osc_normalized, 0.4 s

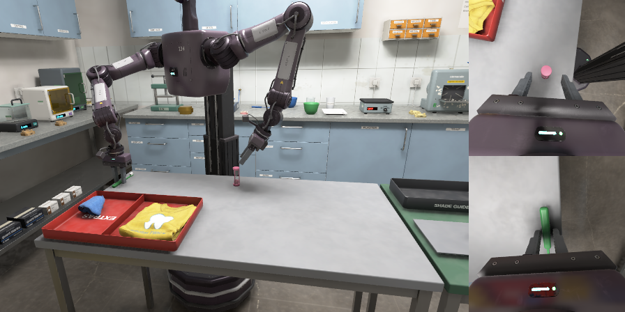R 429 -92 14, 0 0 -100, 47 -88 0, 25. L 112 341 120, 34 -47 -82, -81 -58 0, 60. Base. Camera 975 1063 509, -71 -63 -32, -66 75 -2

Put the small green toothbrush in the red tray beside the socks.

[0.004, -0.002, 0.003, -0.006, -0.008, -0.001, 0.73, 0.000, 0.000, 0.000, 0.000, 0.000, 0.000, -0.10, 0.000, 0.000, 0.000]
